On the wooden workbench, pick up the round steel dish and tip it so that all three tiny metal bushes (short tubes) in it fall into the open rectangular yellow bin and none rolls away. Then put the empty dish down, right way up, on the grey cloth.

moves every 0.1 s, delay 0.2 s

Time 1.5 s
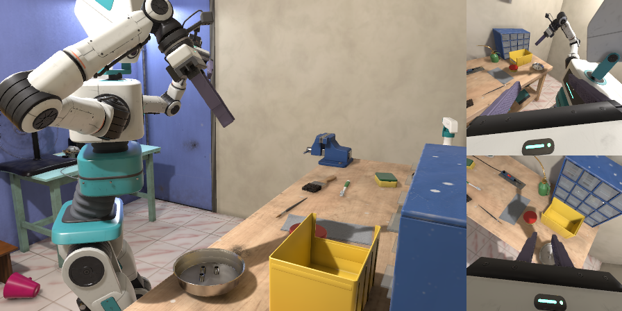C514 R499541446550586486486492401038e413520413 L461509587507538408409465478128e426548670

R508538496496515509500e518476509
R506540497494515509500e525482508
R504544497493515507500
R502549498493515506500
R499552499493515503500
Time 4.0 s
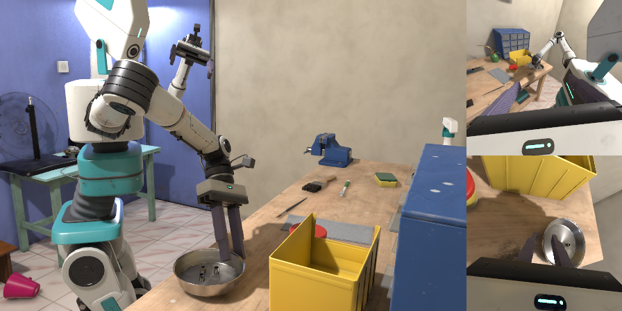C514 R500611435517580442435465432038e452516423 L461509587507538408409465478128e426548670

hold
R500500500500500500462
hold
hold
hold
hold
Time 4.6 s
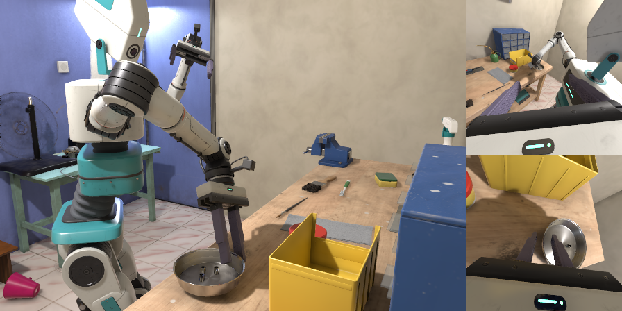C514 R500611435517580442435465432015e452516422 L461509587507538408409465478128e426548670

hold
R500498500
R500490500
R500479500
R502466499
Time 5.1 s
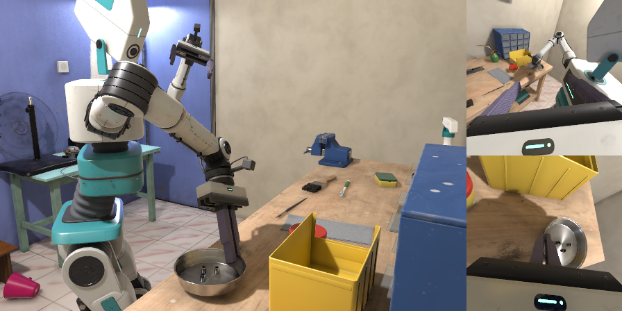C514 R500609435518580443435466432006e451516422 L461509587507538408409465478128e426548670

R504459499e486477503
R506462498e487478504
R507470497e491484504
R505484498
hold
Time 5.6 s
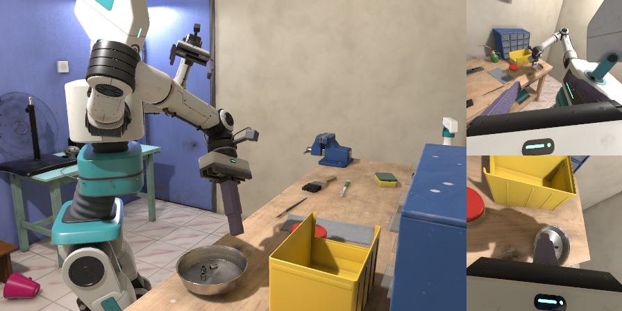C514 R503590434518580443435465432000e444506423 L461509587507538408409465478128e426549670

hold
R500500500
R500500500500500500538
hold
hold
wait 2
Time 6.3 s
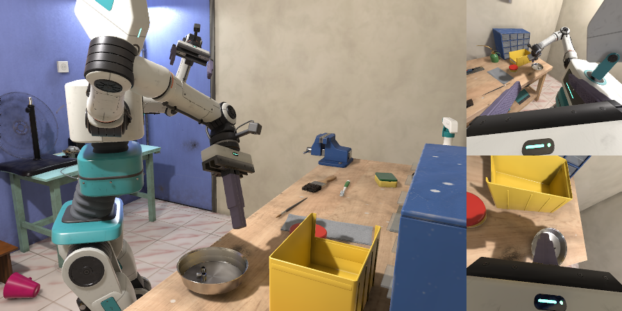C514 R503590434517580442435465432000e444505424 L461509587507538408409465478128e426548670

hold
hold
hold
R498503505
R495509513
R493516517
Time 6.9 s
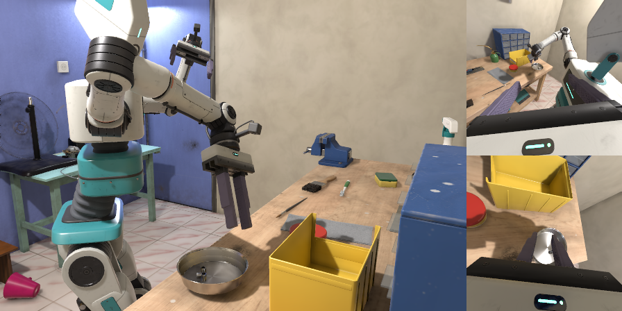C514 R503590435517580442435465432038e445505424 L461509587507538408409465478128e426548670

R493523518500500499500
R495528511
R499530500
R503527492
R504521489
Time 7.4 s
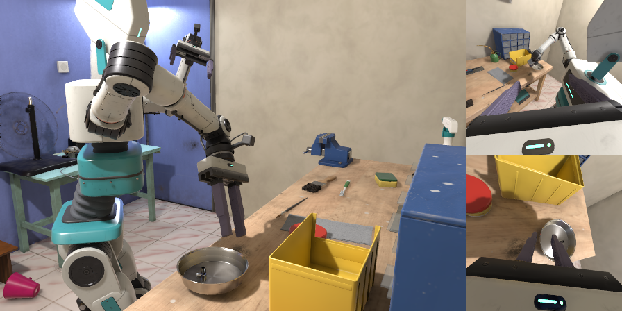C514 R500601442518579442435465433038e454509427 L461509587507538408409465478128e426548670

R503515491
R502510493
R501506496
R501502498
hold
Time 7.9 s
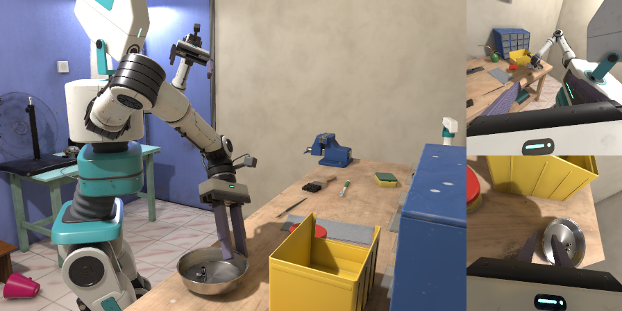C514 R501611437518580442435465432038e455513425 L461509587507538408409465478128e426548670

hold
hold
R500500500500500500462
hold
hold
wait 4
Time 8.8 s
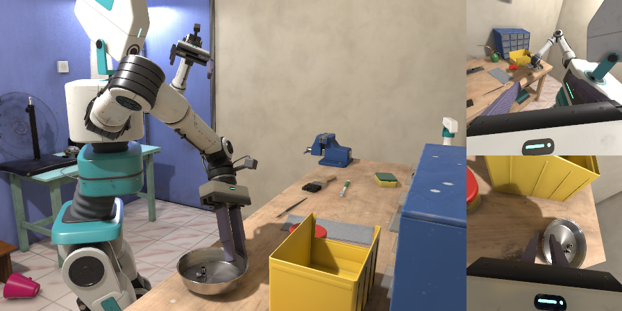C514 R501611437518580442435466432006e455514425 L461509587507538408409465478128e426548670

R500500500
R500495500
R500486500
R501473499
R503461499e484480500
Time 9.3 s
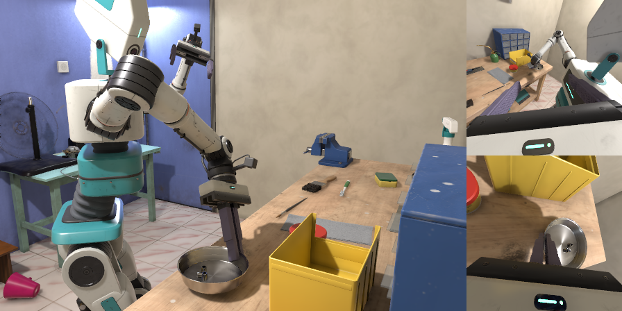C514 R501609437518580443435466432006e453513424 L461509587507538408409465478128e426548670

R504458498e484479502
R506463497e488483503
R506475498e493488502
R503489499e498494502
Re501498501
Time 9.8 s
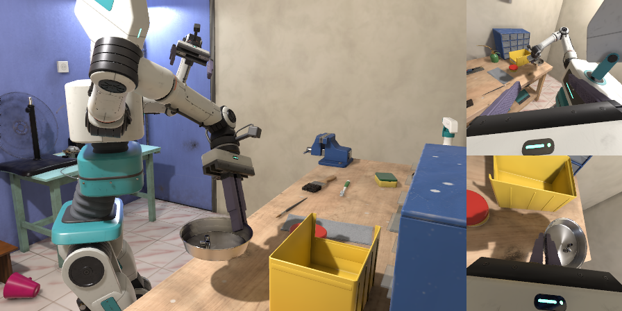C514 R504590436518580443435466432006e445504424 L461509587507538408409465478128e426548670

hold
hold
R504488499
R510475498
R519465496
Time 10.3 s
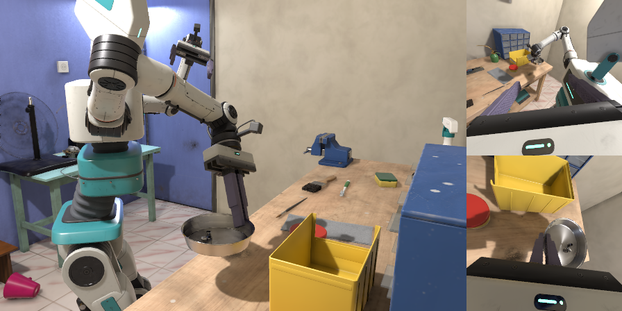C514 R506587435518580443435466432006e445504425 L461509587507538408409465478128e426548670

R528462493
R537467491
R544474490
R548481490500500498500
R549485489502500496500
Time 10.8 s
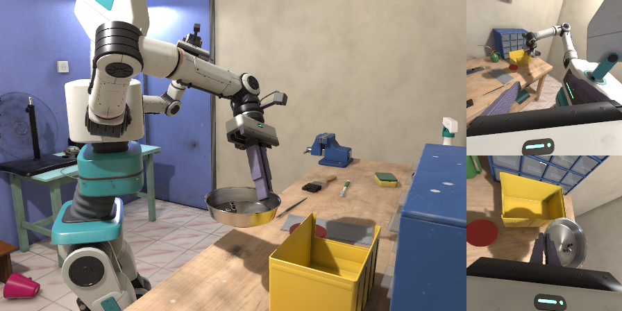C514 R524570431517580443435466432006e449497431 L461509587507538408409465478128e426548670

R548487489506499493500
R545487490510499489500
R539488491511500487500
R533488492511501486500
R527488493512501486500
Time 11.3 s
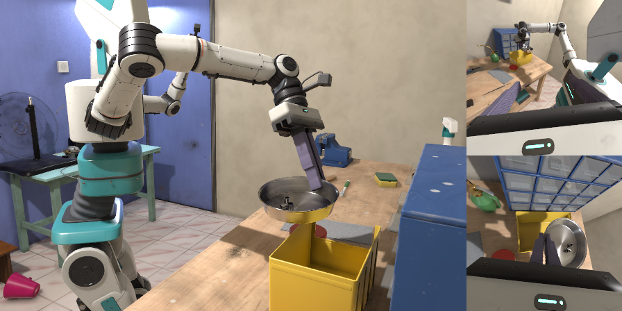C514 R549563425532584457431490429006e456500433 L461509587507538408409465478128e426548670

R522488493512500487500
R516489494512500487500
R510489495512501487500
R504489495512501487500
R499490496512501487500
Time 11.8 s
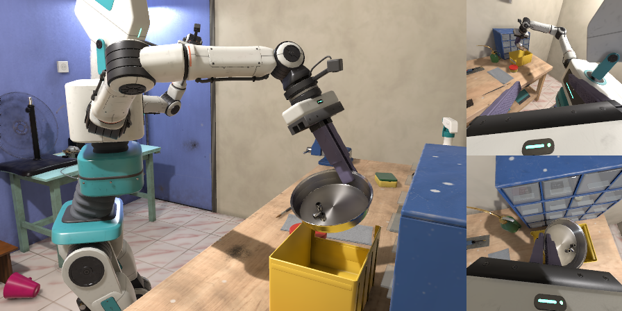C514 R558558422551582475431522431006e450509424 L461509587507538408409465478128e426548670

R496492496512501488500
R495495496512501488500
R497496498511500488500e505591495
R498498500511500489500e512585508
R495500495511501489500
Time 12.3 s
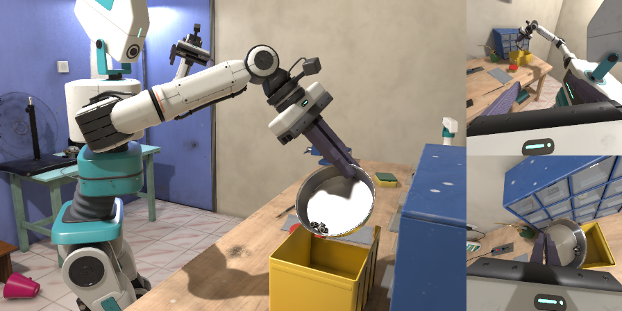C514 R557554420570571493440553440006e444542415 L461509587507538408409465478128e426549670

R493499493512501488500
R492500492512501488500
R493499493512501488500
R494497493512501488500
R493496493513501487500
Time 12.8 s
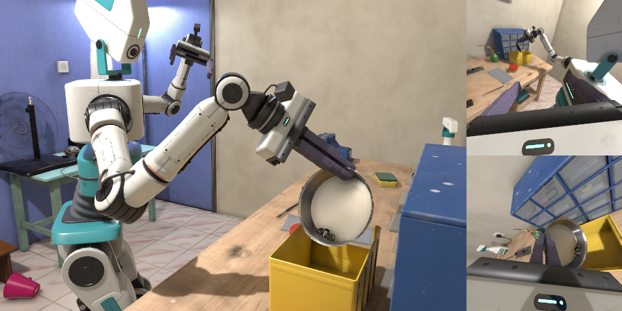C514 R554555417585553506455577455006e445572423 L461509587507538408409465478128e426549670

R493496493513501487500
R493496493512501487500
R493496493512500487500
R492497493513500487500
R492498492513501487500
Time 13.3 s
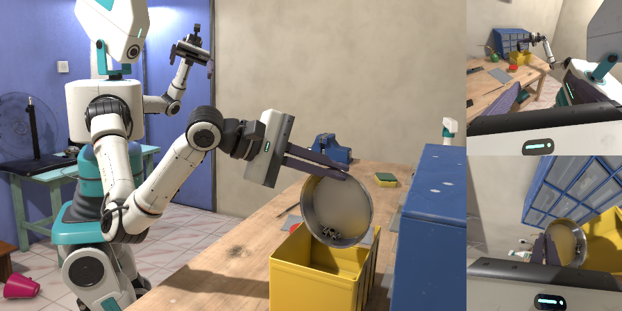C514 R550553413595528515476594476006e443588433 L461509587507538408409465478128e426549670

R492498492513501487500
R493499494511501489500
R495499496508501491500
R497499497505500494500
hold
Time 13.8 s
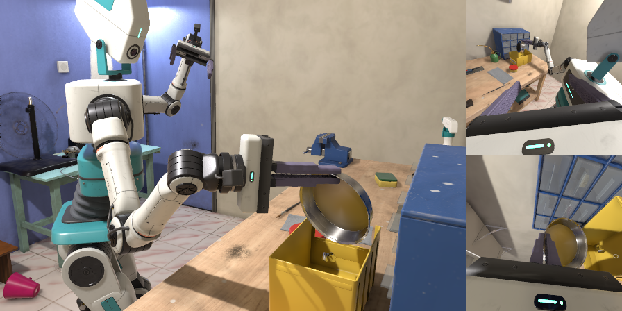C514 R546553409599501517499600498006e442598444 L461509587507538408409465478128e426549670

R500499500501500500500
R500499501
hold
hold
hold
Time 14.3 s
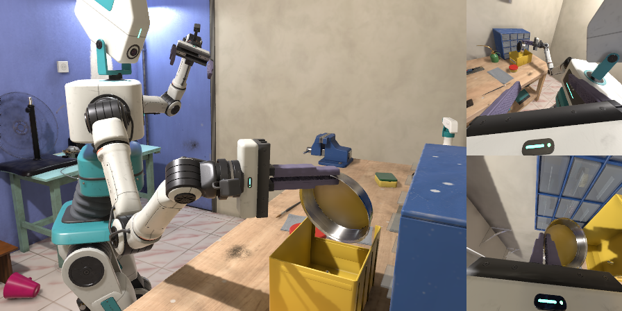C514 R546553409599501517499600500006e442598444 L461509587507538408409465478128e426549670

hold
R500499500501500499500
hold
R500498501499499499500
R500497504495497500500
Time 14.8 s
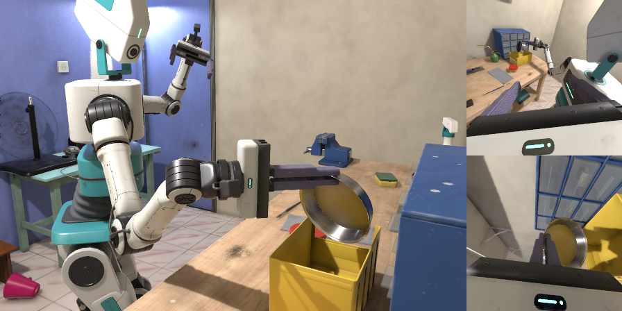C514 R546553409599501517499600500006e443598445 L461509587507538408409465478128e426549670

R501496506491496501500
R501495509487494501500
R501493512484493501500
R502492517483493502500
R503492522484493502500
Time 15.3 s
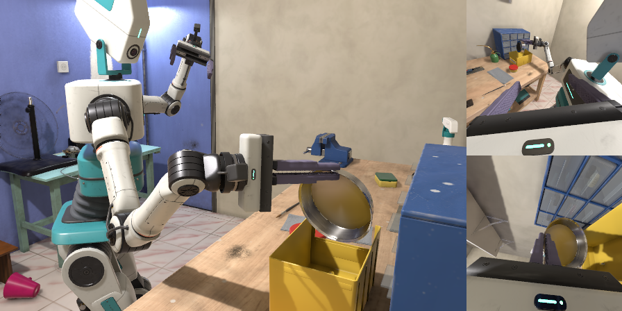C514 R546551413597507525498598480006e442594439 L461509587507538408409465478128e426549670

R504493527484492501500
R504495531484492501500
R505498534484492502500
R505501537483492502500
R505503541483492502500
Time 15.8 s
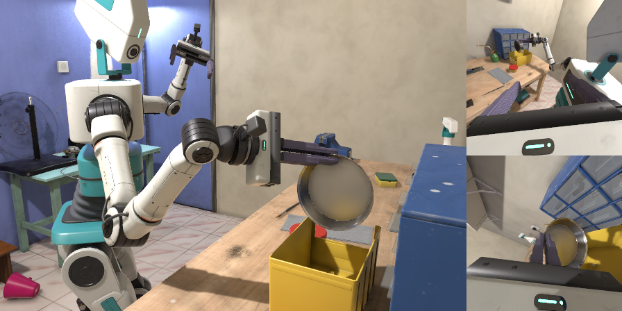C514 R549548431591523535498585447006e443588433 L461509587507538408409465478128e426549670

R506503543484492501500
R506504544484493501500e507489495
R506505546484493502500e509486494
R506505547484492502500e510480491
R506504547484492501500e512476491
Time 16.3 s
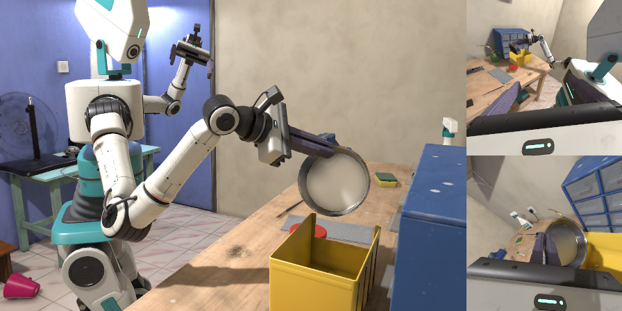C514 R553551452585538537503566425006e445582429 L461509587507539408409465478128e426548670

R506505547484492501500e514472491
R505505547484492502500e518469493
R505506545484492502500e523471499
R505506543483492501500e528477507
R505507541484492501500e533487517
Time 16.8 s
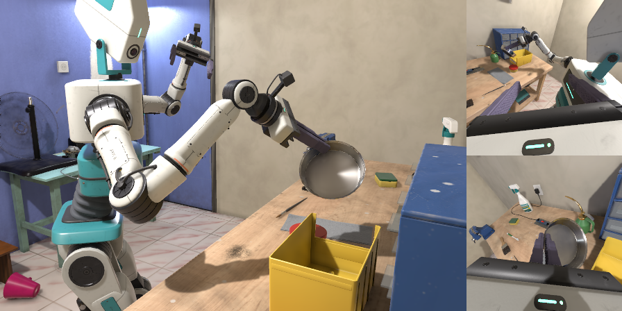C514 R556555478577554535513540409006e454566425 L461509587507539408409465478128e426548670

R504508539484492501500
R504511537484492501500
R503515534484492501500
R502521530484492502500
R501527525483492502500
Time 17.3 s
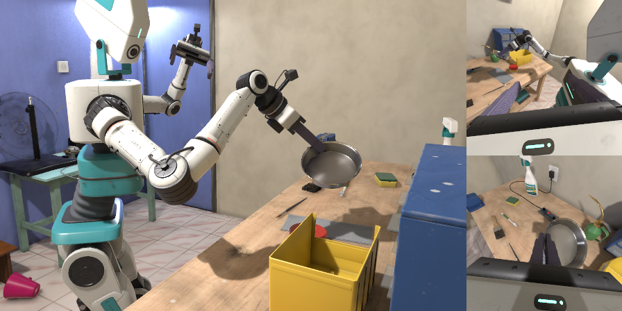C514 R559562499570566526526511404006e471563437 L461509587507539408409465478128e426548670

R500532521483492502500
R498536516484493502500
R497539510484493502500
R497541504483492502500
R496542500483492502500
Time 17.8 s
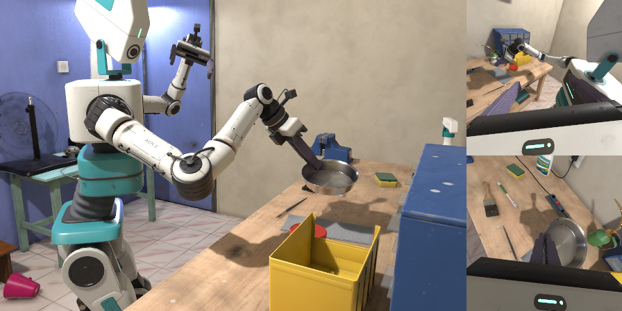C514 R559581509564576513539483410006e478566447 L461509587507539408409465478128e426548670

R496540498486494502500
R498535498491496501500
R499530499
R499523499
R499517499
